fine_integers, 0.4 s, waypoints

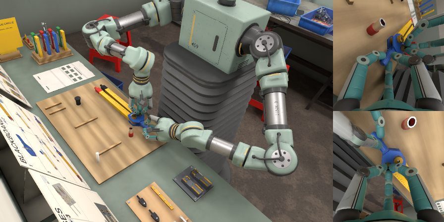R 352 -67 861, 0 0 -100, 43 -90 0, 6, tips 0 -12 146, 9 5 146, -9 6 146. L 363 3 830, 9 -86 -50, 5 -49 87, 14, tips 0 15 147, 14 -8 147, -14 -7 147. Base. Camera 855 556 1586, -54 -51 -67, -74 66 10
35172,-6669,86132,-30622,-6931,-56,600,0,-1166,14641,914,464,14625,-914,629,14621,36265,277,82971,20886,1039,701,1429,0,1451,14689,1388,-755,14682,-1350,-682,14664,0,0,0

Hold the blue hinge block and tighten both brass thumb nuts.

35054,-6745,85623,-30239,8516,-57,959,0,-1175,14644,925,820,14769,-1129,657,14777,36309,423,82710,20952,1084,684,2787,0,1492,14677,-2515,-352,11985,2846,-986,11971,-8,3,0
